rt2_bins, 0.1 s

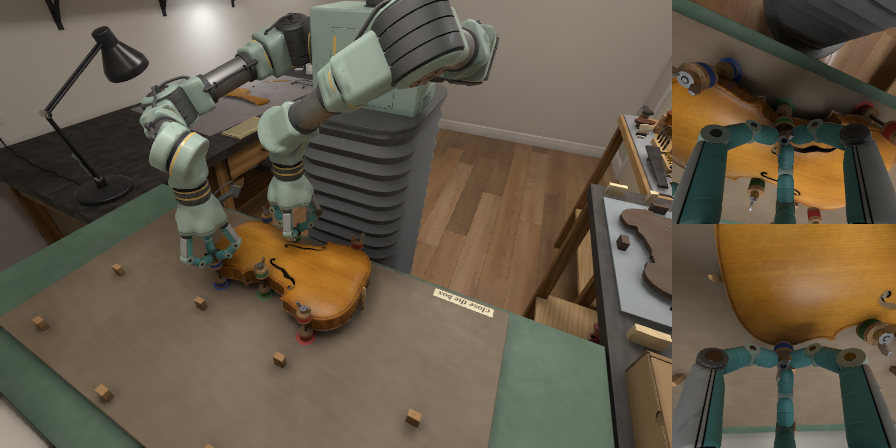R 536 -123 915, 0 0 -100, 55 84 0, 13, tips 0 -16 132, 12 7 133, -11 8 133. L 390 -22 916, 0 0 -100, -78 62 0, 13, tips 0 15 132, 12 -8 132, -12 -5 132. Base. Camera 850 332 1392, -69 -37 -62, -47 88 0

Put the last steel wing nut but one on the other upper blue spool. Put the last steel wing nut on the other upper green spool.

0 127 128 128 128 128 139 201 128 121 129 136 132 127 120 133 127 128 128 128 128 128 137 202 128 136 130 134 125 129 120 123 129 128 128 128
